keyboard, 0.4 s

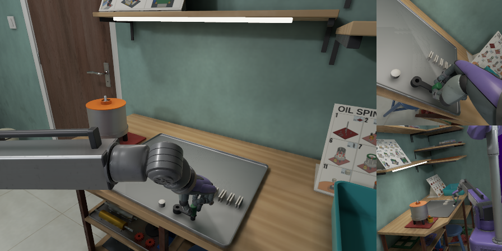R 25 440 467, 1 100 0, 66 0 76, 11, tips 16 36 121, 23 62 123, 7 61 123, -8 29 72, -17 31 62. Base. Camera 484, 1 39 92, 100 -3 0

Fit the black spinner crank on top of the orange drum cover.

> a1 r23 x11 ring 0 -1 -5 little -1 0 -2
